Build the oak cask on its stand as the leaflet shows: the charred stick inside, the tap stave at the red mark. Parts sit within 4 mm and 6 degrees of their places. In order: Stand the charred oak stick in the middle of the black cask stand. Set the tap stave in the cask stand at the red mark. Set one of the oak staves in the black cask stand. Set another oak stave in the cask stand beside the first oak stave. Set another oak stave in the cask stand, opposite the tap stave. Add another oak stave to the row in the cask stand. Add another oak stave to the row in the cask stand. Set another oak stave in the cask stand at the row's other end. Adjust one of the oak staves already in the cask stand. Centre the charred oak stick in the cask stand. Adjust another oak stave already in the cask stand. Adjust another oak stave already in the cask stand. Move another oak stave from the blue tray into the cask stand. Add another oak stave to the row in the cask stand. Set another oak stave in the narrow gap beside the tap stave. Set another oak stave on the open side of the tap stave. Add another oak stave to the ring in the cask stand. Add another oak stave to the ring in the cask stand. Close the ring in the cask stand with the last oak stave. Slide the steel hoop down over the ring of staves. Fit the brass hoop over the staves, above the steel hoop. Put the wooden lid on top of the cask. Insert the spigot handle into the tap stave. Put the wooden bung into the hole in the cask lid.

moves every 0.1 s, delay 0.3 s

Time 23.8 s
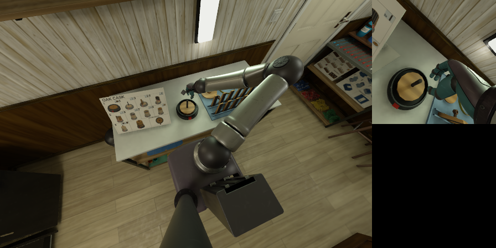C564 R512677394500600500467500594023t515528624i524566625m506566625r490540566l479539559e584572332

R530498505500541499500e494504509
R529498505500541499500e491505511
R529499504500540499500e490505512
R529498504500540499500e490505512
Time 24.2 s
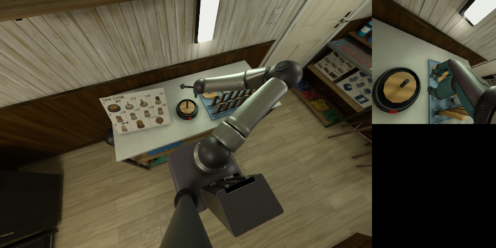C564 R522677396499600500513500599023t515528624i524566625m506566625r490540566l479539559e586575332

R529498504500540499500e491506512
R529498504500540500500
R529498505500540500500
R529498504500541500500
